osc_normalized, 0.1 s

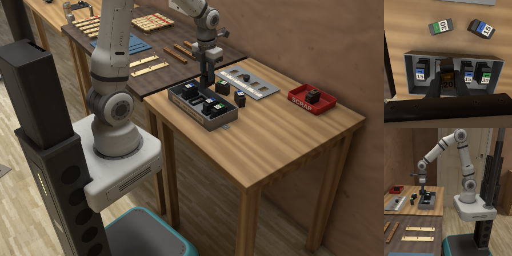R 462 -29 118, 0 -1 -100, -2 -100 1, 24. Base. Camera -425 -845 790, 56 57 -60, 70 -71 -3

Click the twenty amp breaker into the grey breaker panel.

[-0.040, 0.051, -0.069, 0.006, 0.004, -0.064, 0.99, 0.000, 0.000, 0.000]
